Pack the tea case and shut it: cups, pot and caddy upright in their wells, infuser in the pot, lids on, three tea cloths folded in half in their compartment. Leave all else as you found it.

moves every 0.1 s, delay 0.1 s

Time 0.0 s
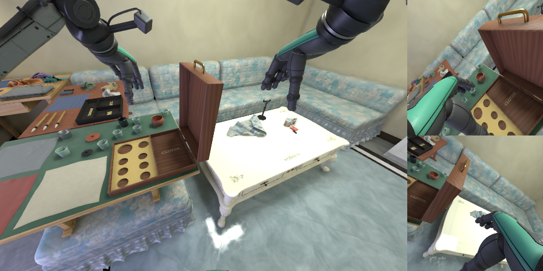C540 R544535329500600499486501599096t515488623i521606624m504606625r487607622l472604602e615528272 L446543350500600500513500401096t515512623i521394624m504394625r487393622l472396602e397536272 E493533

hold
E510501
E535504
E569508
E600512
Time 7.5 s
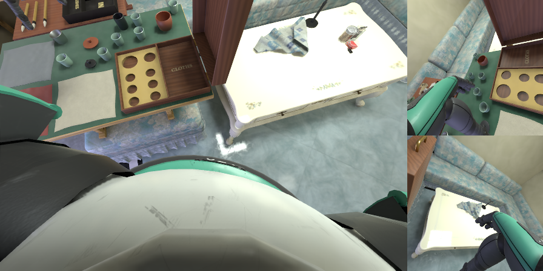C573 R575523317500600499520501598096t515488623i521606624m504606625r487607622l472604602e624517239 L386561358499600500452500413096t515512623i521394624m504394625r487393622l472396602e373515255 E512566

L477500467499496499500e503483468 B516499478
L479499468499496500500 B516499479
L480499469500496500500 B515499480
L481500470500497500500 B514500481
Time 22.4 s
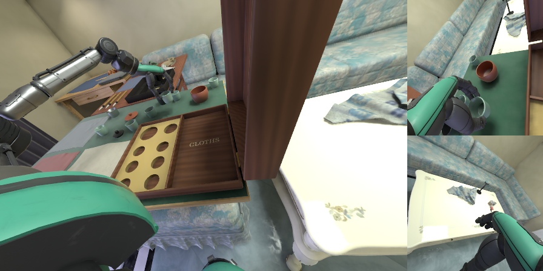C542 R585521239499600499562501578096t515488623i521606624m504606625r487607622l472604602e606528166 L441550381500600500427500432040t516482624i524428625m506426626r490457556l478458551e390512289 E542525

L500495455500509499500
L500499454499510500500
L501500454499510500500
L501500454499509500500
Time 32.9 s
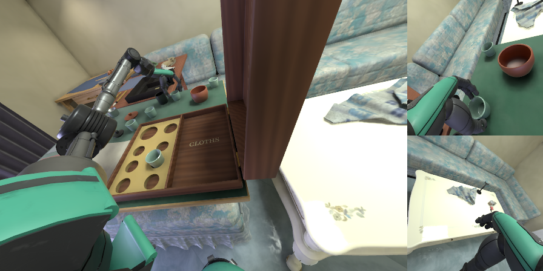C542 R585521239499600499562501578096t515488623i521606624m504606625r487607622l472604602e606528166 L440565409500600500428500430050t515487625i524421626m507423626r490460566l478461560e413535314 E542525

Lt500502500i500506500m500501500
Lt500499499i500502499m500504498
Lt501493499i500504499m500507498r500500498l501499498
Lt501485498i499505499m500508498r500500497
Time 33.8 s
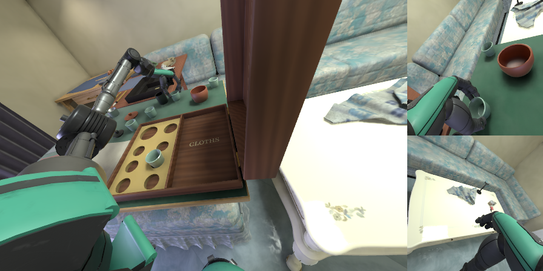C542 R585521239499600499562501578096t515488623i521606624m504606625r487607622l472604602e606528166 L440565409500600500428500430041t515483624i523429625m506427626r490460562l479460556e413535314 E542525

Li500504499r500500497l500499498
Ll500499498
Lr500499497l500499498
hold
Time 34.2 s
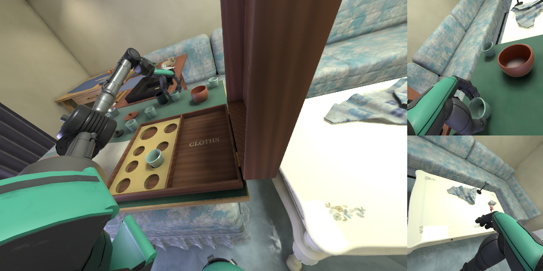C542 R585521239499600499562501578096t515488623i521606624m504606625r487607622l472604602e606528166 L440565409500600500428500430041t515484624i524429625m507427626r490460559l478459553e413535314 E542525

L500498500
L500494500r500499499l500499499
L500487500
L500480500
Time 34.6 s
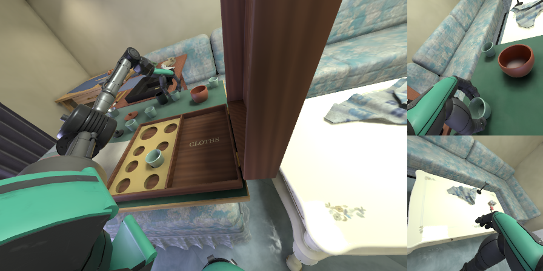C542 R585521239499600499562501578096t515488623i521606624m504606625r487607622l472604602e606528166 L440564409500600500428500430041t515484624i524429625m507427626r490459557l478459552e413534314 E542525

L500474499r499498499
L499470496
L498469492
L495475480501503500500
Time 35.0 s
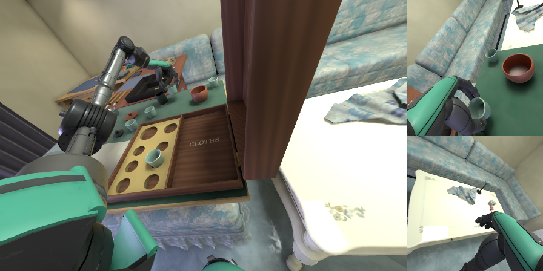C542 R585521239499600499562501578096t515488623i521606624m504606625r487607622l472604602e606528166 L440555409500600500428500430041t515484624i524429625m507427626r490457556l478458551e415531315 E542525

L492484467501507500500
L489492458500508500500t500488499
L489497455499508500500t500486499i499504500m499508498
L490500454499508500500t500485498i499505499m499509497
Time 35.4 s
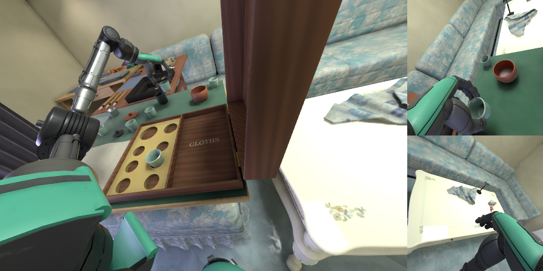C542 R585521239499600499562501578096t515488623i521606624m504606625r487607622l472604602e606528166 L438546396500600501423501436041t515484624i524429625m507427626r490457556l478458551e404531307 E542525

L490500455499508500500t500484497m500510497e466491464
L490500455499508499500i499506499e471492464
L489500455499508499500
L489500454499508500500
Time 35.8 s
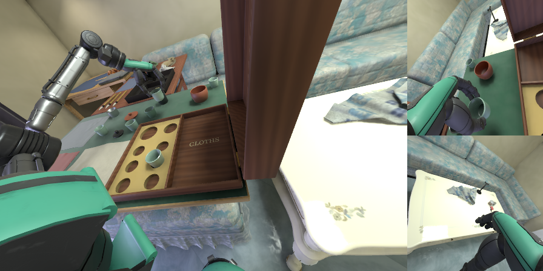C542 R585521239499600499562501578096t515488623i521606624m504606625r487607622l472604602e606528166 L433546377500600501416500445040t515484624i524429625m507427626r490457556l478458551e389527292 E542525

L489501454499508500500
L490500455499508499500
L489500455499508499500
L489499455499508500500
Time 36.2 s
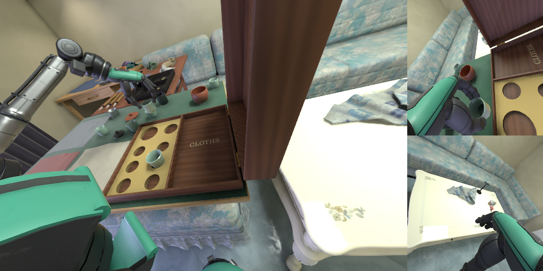C542 R585521239499600499562501578096t515488623i521606624m504606625r487607622l472604602e606528166 L429547358500600501411500455040t514484624i524429625m507427626r490457556l478458551e380525276 E542525

L489499455499508500500
L489500455499508500500
L490500456499508500500
L490502457499508500500e497511468
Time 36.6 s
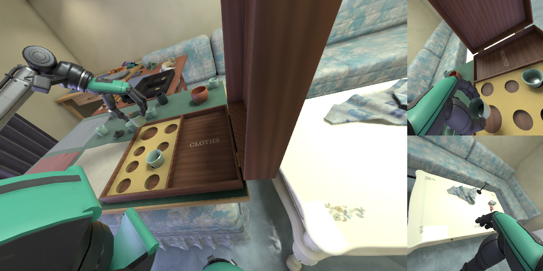C542 R585521239499600499562501578096t515488623i521606624m504606625r487607622l472604602e606528166 L425547339500600501406500466040t514484624i524429625m507427626r490457556l478458551e376526259 E542525

L491505462499508500500
L494513474
L497519486499502499500
L498518494t502487498i500504499m499509498
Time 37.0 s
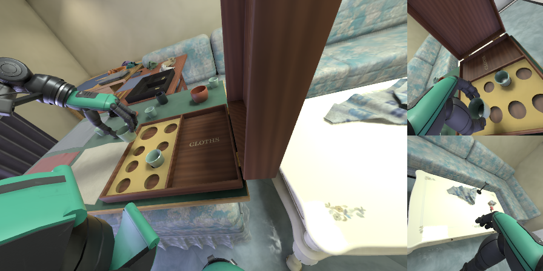C542 R585521239499600499562501578096t515488623i521606624m504606625r487607622l472604602e606528166 L422549324500600501403500475040t514484624i524429625m507427626r490457556l478458551e375530247 E542525

L499514499t501488499m499508498
L500507500t501489499i500503499
L500502500
Lm500507498
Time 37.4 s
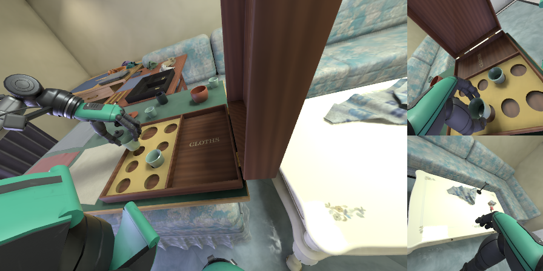C542 R585521239499600499562501578096t515488623i521606624m504606625r487607622l472604602e606528166 L421555322500600501403500475041t515484624i524429625m506427626r490457556l478458551e375532243 E542525

hold
L500500500
L500504500
L500509501
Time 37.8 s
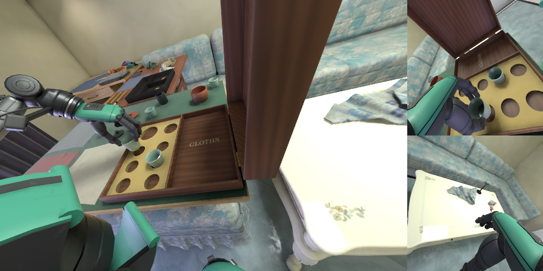C542 R585521239499600499562501578096t515488623i521606624m504606625r487607622l472604602e606528166 L421556322500600501403500475041t515484624i524429625m506427626r490457556l478458551e375532243 E542525

L499510501
L499510501
L500509500
L500508500
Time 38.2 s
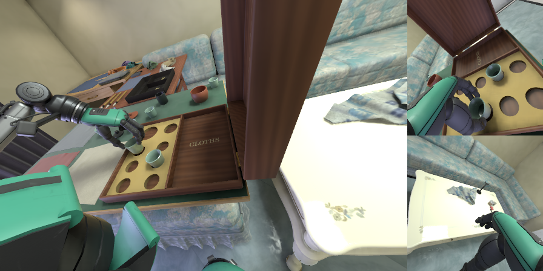C542 R585521239499600499562501578096t515488623i521606624m504606625r487607622l472604602e606528166 L421560323500600501403500475041t515484624i524429625m506427626r490457556l478458551e375532243 E542525

L500507500
L500506500
L500504500
hold
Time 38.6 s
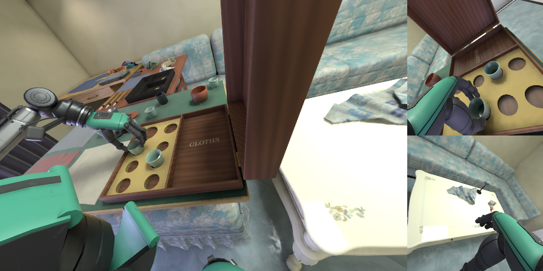C542 R585521239499600499562501578096t515488623i521606624m504606625r487607622l472604602e606528166 L421564323500600500403500475041t515484624i524429625m506427626r490457556l478458551e376533242 E542525

hold
Lt500494499i500502500m500504499
Lt500499500i500500501m500501500
Lt500501500i500499500m500499500
Lt500501500i500498500m500498500
Lt500502500i500497499m500498500
Lt500503500i500497500m500497500
Lt500507500i500490500m500490500r500502504l501502502
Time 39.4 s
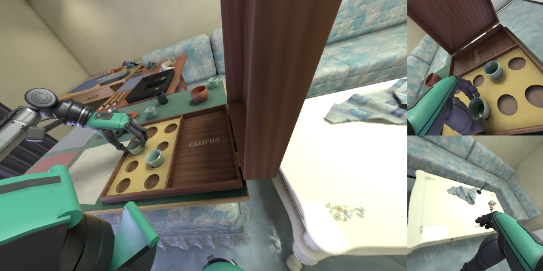C542 R585521239499600499562501578096t515488623i521606624m504606625r487607622l472604602e606528166 L421564323500600501403500475046t515487624i524427625m506425626r490457556l478458551e376533242 E542525

Lt500505500i500490501r500501503l500501503
Lt500502500i500492500m500493499r500502507l501502505
Lr500500504l500501503
Lr500500504
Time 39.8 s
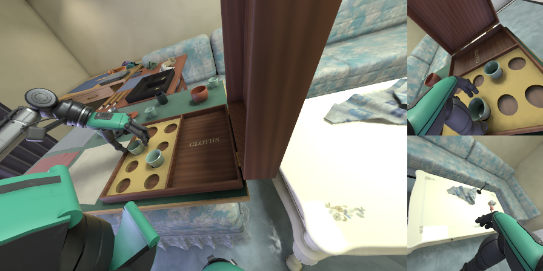C542 R585521239499600499562501578096t515488623i521606624m504606625r487607622l472604602e606528166 L421564323500600501403500475060t515491624i524417626m506416625r490459561l478460555e376533242 E542525

Lr500500502l500500502
Lr500500502
Lr500500502
Ll501500502
Lr500501501
Lr500501501
Ll500501501
hold
L500496499
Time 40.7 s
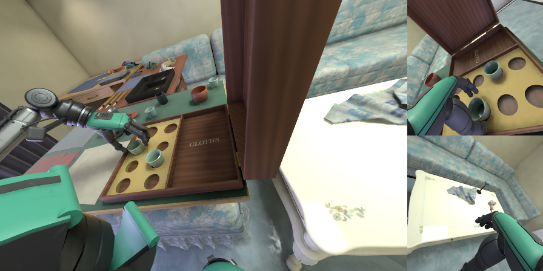C542 R585521239499600499562501578096t515488623i521606624m504606625r487607622l472604602e606528166 L421564323500600501403500475060t515491624i524416625m506415625r490460566l478461560e375533242 E542525

L500490499
L500482500
L500475500
L501471502
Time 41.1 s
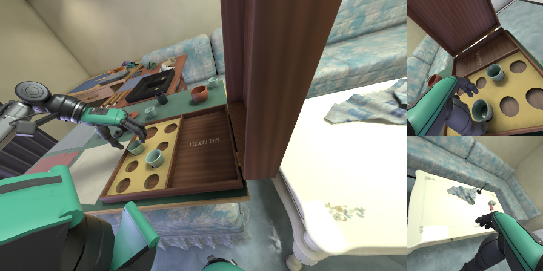C542 R585521239499600499562501578096t515488623i521606624m504606625r487607622l472604602e606528166 L421560323500600501403501475060t515491624i524416625m506415625r490460566l478461560e375532243 E542525

L502469506499499500500
L507474518499495500500
L513485533500489500500
L518494543500485500500
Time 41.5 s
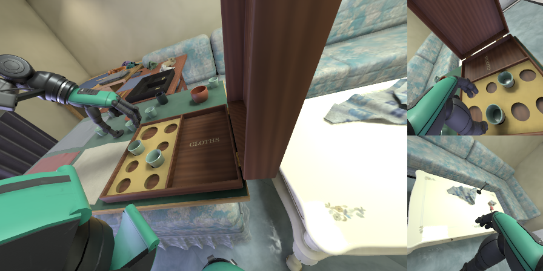C542 R585521239499600499562501578096t515488623i521606624m504606625r487607622l472604602e606528166 L422547326500600500404500472060t515491624i524416625m506415625r490460566l478461560e375528249 E542525

L519497546500484500500
L519498548501484500500
L519499548501484500500e509496538
L520499548501484500500e511499538
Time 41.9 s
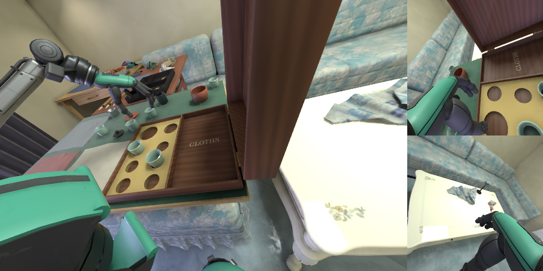C542 R585521239499600499562501578096t515488623i521606624m504606625r487607622l472604602e606528166 L431545348500600499414500449060t515491624i524416625m506415625r490460566l478461560e377523264 E542525

L520498548501483501500e514500539
L519498548501483501500
L520499548501484500500
L523499546502484500500
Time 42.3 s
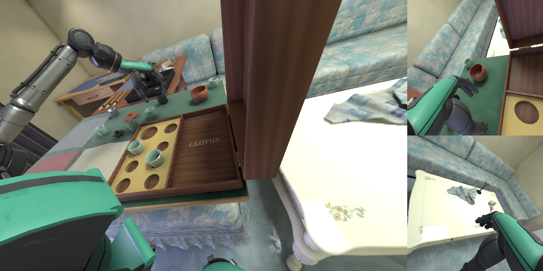C542 R585521239499600499562501578096t515488623i521606624m504606625r487607622l472604602e606528166 L439544369500600499428499430060t515491624i524416625m506415625r490460566l478461560e383523282 E542525

L526500543502485501500
L529500539501487501500t500501500i499498500m500499500
L532501535501490500500
L535501531501492500500t500502500
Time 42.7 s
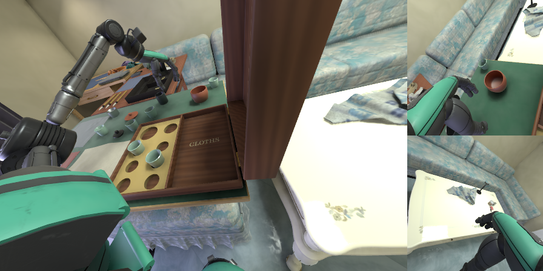C542 R585521239499600499562501578096t515488623i521606624m504606625r487607622l472604602e606528166 L451544386500600499444499417061t515491624i524415625m506415625r490460566l478461560e395529300 E542525

L536501528501492501500i500499500m500499500
L538502526502493501500t500502500i500498500m500498500e539505526
L538502526502493501500e540502522
L538501526501493500500t500502500m500498500e543499520
